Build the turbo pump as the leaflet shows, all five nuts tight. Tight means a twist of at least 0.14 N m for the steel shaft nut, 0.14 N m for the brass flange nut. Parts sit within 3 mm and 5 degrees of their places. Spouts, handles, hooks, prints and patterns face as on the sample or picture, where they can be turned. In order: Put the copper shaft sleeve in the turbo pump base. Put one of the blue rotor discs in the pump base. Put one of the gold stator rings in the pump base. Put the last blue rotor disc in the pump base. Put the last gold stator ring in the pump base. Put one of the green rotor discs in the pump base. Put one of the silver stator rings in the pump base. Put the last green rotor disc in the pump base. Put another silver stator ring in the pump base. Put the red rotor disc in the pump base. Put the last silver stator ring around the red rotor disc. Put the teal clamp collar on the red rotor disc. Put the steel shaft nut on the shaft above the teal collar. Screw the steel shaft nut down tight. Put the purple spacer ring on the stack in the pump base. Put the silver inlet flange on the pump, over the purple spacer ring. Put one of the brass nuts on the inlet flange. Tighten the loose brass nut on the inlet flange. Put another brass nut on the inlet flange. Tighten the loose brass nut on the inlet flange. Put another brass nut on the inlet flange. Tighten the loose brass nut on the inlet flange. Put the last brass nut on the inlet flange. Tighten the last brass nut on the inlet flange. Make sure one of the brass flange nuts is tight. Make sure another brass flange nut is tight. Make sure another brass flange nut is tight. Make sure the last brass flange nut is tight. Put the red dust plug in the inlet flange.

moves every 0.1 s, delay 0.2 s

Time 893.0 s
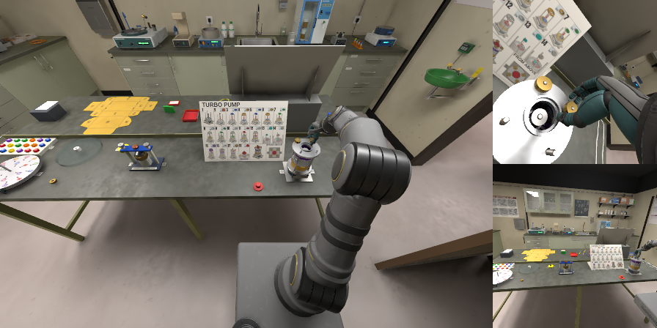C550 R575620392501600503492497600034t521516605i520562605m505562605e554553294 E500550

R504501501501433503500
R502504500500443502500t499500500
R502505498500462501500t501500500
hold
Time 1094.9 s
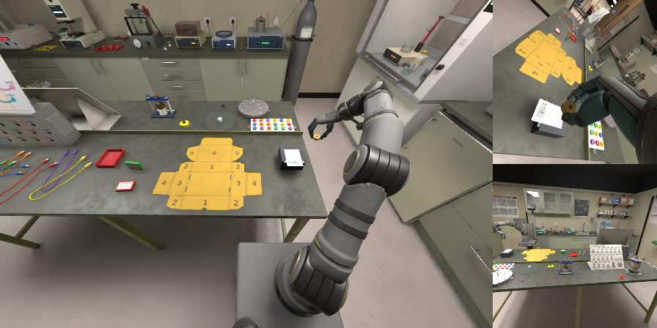C550 R572606380495600502406495535021t512521605i521555606m505554605e565563303 E500550

B498473500
B498478500
B499483500
B499488500
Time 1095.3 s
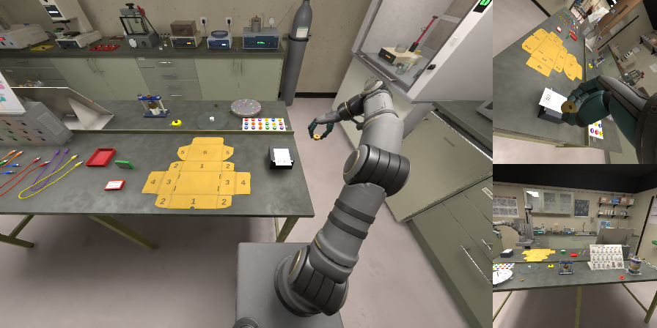C550 R572606380495600502406495535021t512521605i521555606m505554605e565563304 E500550

B499492500
hold
hold
hold
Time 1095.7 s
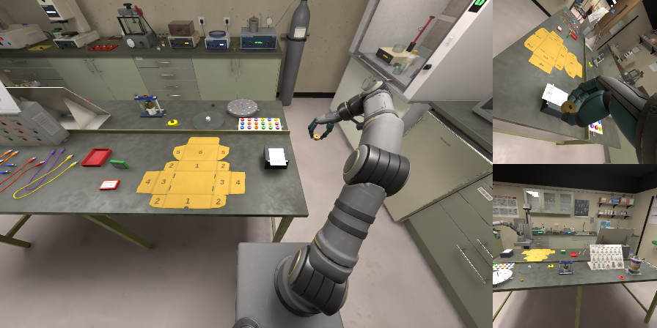C550 R572606380495600502406495535021t512521605i521555606m505554605e565563303 E500550

hold
hold
hold
B500497504
B500492510
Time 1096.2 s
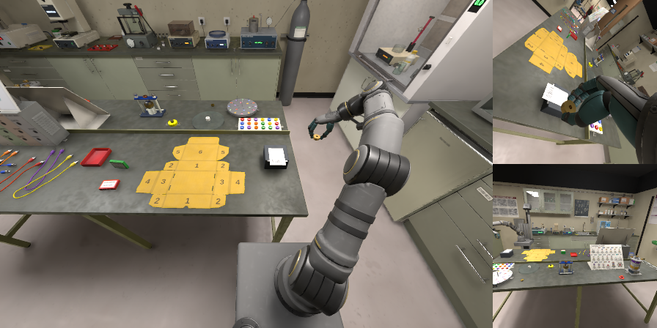C550 R573606380495600502406495535021t512521605i521555606m505554605e566563303 E500550

B500485518
B501480525
B501474532
B502469539
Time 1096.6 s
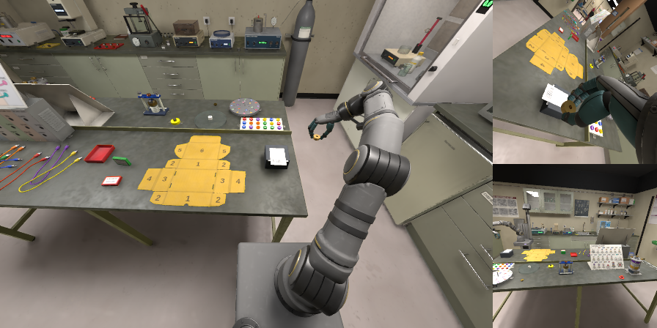C550 R573606380496600502406495535021t512521605i521555606m505554605e566563303 E500550

B502463545
B503459552
B503454558
B504449564
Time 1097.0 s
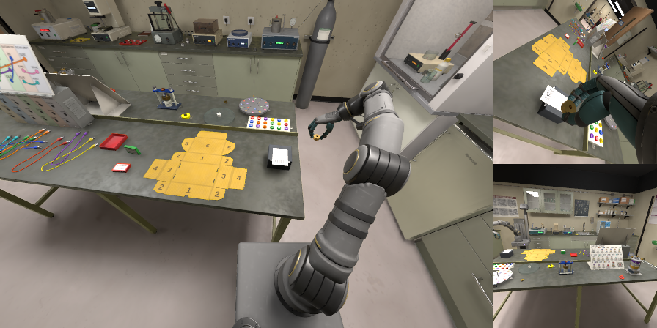C550 R573606380496600502406495535021t512521605i521555606m505554605e565563303 E500550

B504445568
B505442573
B505439577
B506435582
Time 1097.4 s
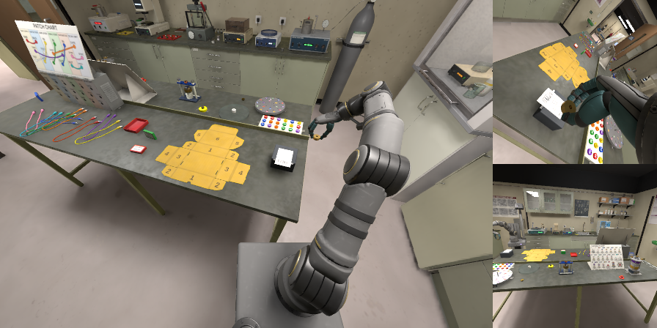C550 R573606380495600502406495535021t512521605i521555606m505554605e564563303 E500550

B506432585
B507430587
B507429589
Rt501504499i499497499 B507428590
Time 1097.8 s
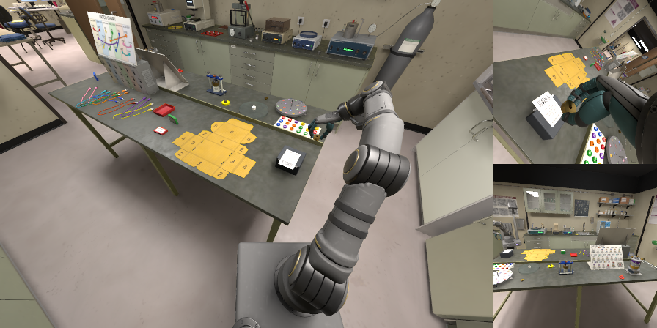C550 R573606380495600502406495535021t512521605i521555606m505554605e564563303 E500550

B507428592
B507427592
Rt501506499 B507427592
Rt501509499i499496499m500496499 B507428590
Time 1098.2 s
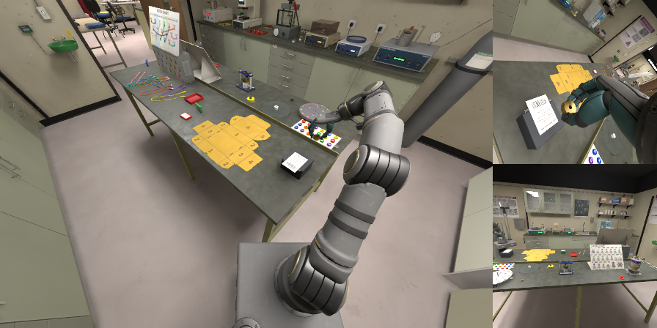C550 R573606380495600502406495535022t513520604i520555605m505554605e564563303 E500550

Rt501510498i499495499 B507430589
B507431587
Rt500507499 B507433584
Rt500505499i500496499m500497499 B506435581
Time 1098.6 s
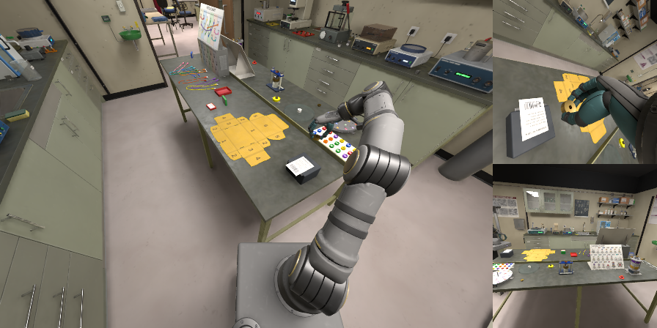C550 R573606380495600502406495535021t513521605i520555605m505554605e564563303 E500550

Rt500504499i500497499m500498499 B505439577
B504442573
Rt500504499i499498499 B504446568
Rm500499499 B504450563
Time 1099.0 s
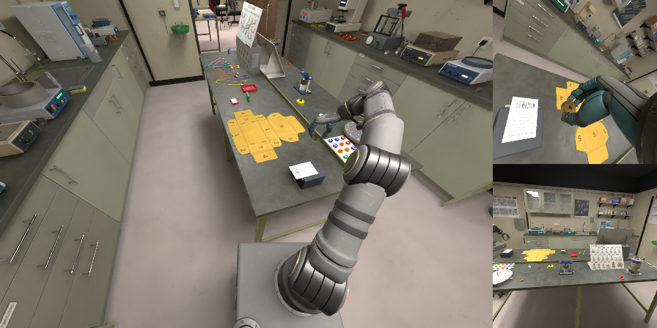C550 R572606380495600502406495535021t512520605i520555605m505554605e564563303 E500550

Rt501506499 B504454557
Rt501508498i500497499m500497499 B503459551
Rt501511498i500495499m500496499 B502464545
Rt501512498i499494499m500495499 B501470538
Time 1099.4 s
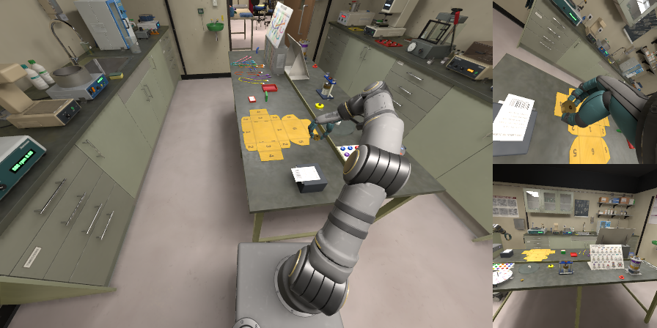C550 R572606380495600502406495535022t512520605i520555605m505554605e564563303 E500550

Rt501512497m500494498 B501475531
Rt501510497m500495498 B501481524
Rt501508498i499495498m500496498 B501486518
Rt501505499i500496499m500497499 B500492510
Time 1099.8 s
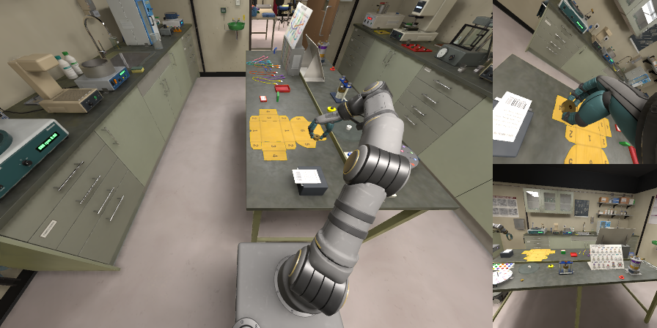C550 R572606380495600502406495535020t512522605i520555605m506554605e565563303 E500550

Rt501504499i500497499m500498499 B500496504
Rt501506499 B500495500
B500489499
Rt501509498i499496499m500497499 B500481499
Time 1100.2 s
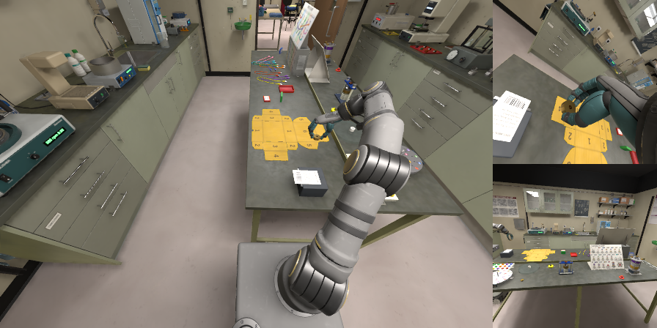C550 R573606380495600502406495535021t513520604i520555605m506554605e566563304 E500550

B500474500
B500467500
Rm500496499 B500461500
Ri499495499 B500455500
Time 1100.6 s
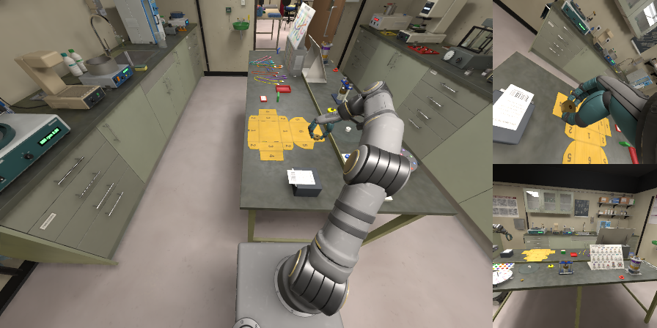C550 R573606380496600502406495535021t513521604i520555605m506554605e564563303 E500550

B500450500
B500444500
Rt500508499i500496499 B500439500
Rt500507499m499497499 B500435500
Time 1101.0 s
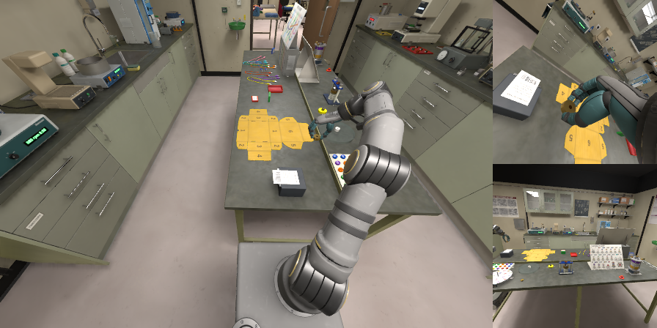C550 R573606380495600502406495535021t513521604i520555605m506554605e563563303 E500550

B500432500
Rt501505499i499497499m500498499 B500428500
Ri499498499 B500425500
Rt501504499 B500423500
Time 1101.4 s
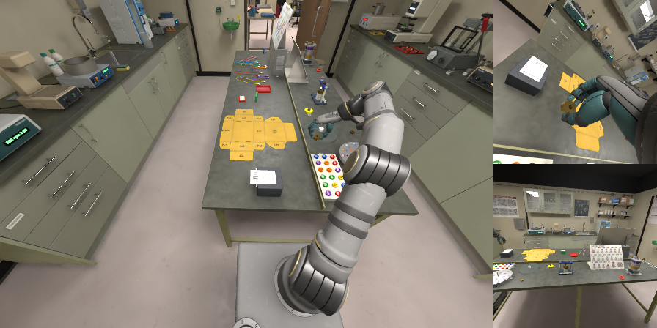C550 R573606380495600502406495535021t512521605i521555605m505554605e562563303 E500550

B500422499
Rt501506499i500497500 B500421499
Rt501509498i499496499m500497499 B500421500
Rt501511498i499495499m500496499 B500421500
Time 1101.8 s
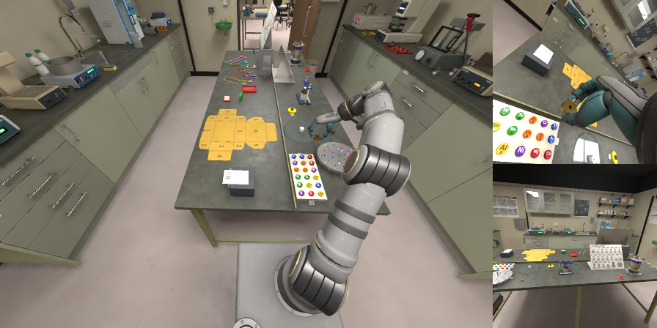C550 R573606380495600502406495535021t512520605i520555605m506554605e562563303 E500550

Rt501510498 B500422500
Rt501508498 B500423500
Rt500507499i500496499m499497499 B500426500
Rt500505499i500497499 B500429500
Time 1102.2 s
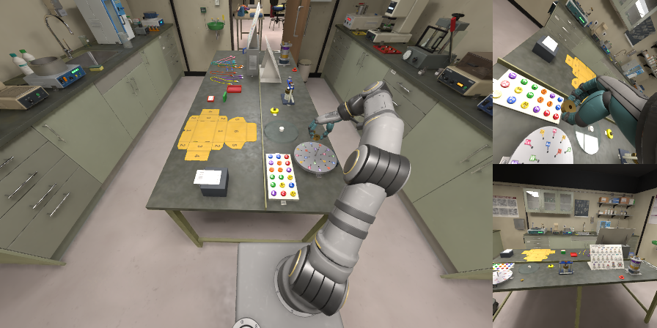C550 R573606380495600502406495535020t513521605i520555605m506554605e562563303 E500550

Rm500498499 B500433500
Rt501505499 B500436500
B500441499
B500446500
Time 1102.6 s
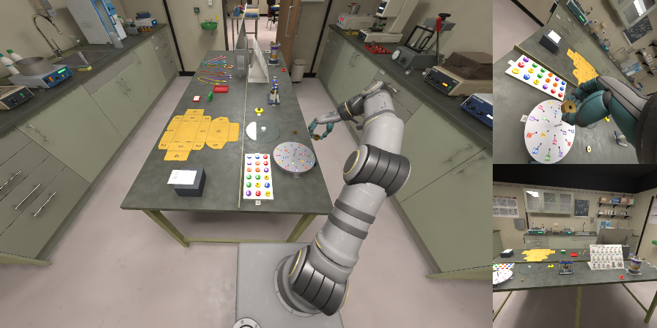C550 R572606380495600502406495535021t512521605i520555605m505554605e562563303 E500550

B500451500
B500457500
B500463500
B500470500
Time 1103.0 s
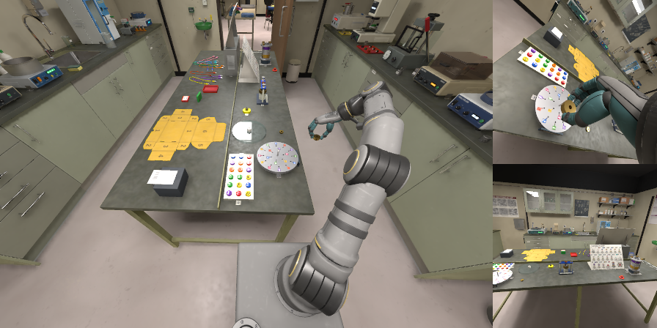C550 R572606380495600502406495535021t512521605i520555605m506554605e563563303 E500550

B500476500
B500483500
B500490500
B500496501
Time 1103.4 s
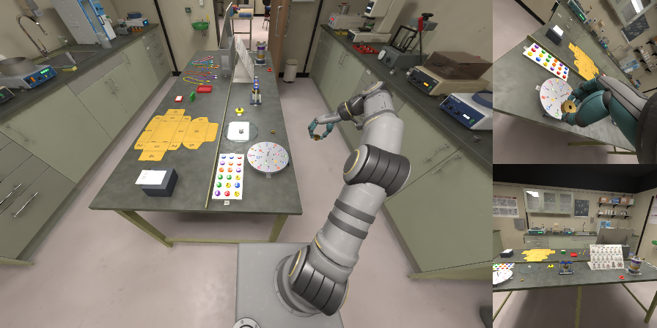C550 R572606380495600502406495535021t512521605i520555605m506554605e564563303 E500550

B500496505
B500491511
B500485519
B500479526
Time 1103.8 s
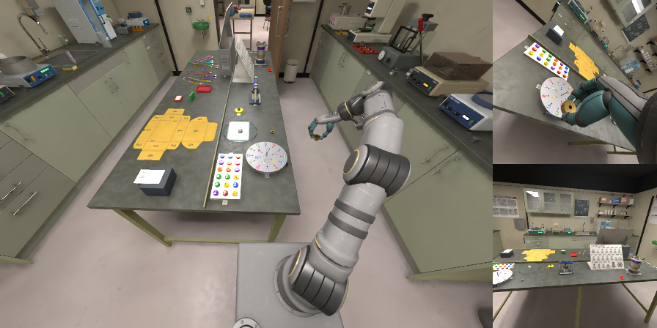C550 R573606380496600502406495535021t512521605i520555605m506554605e566563303 E500550

B500474534
B501468540
B502463547
B502458553
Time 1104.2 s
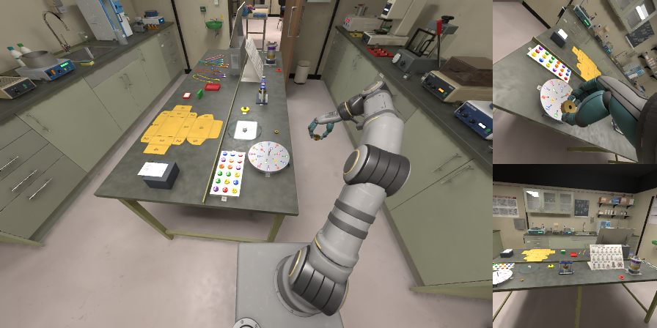C550 R573606380495600502406495535021t512521605i520555605m506554605e565563303 E500550

B502453560
B503449565
B504445570
B504442574
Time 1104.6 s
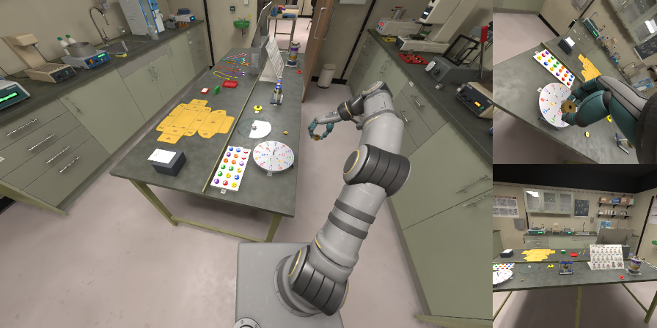C550 R573606380496600502406495535021t512521605i520555605m506554605e565563303 E500550

B504438579
B505436582
B505433585
B506431588
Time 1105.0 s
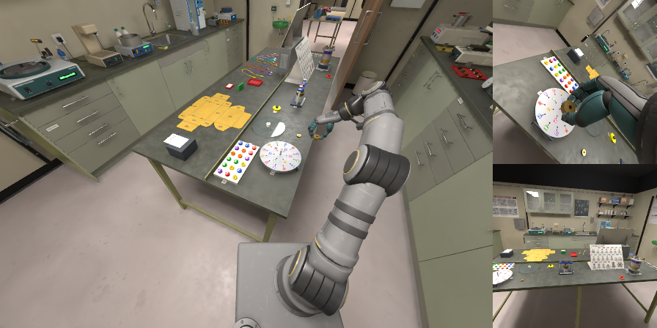C550 R573606380496600502406495535021t512521605i520555605m506554605e564563303 E500550

B506430590
Rt502506499 B506429591
B506429591
B506428592
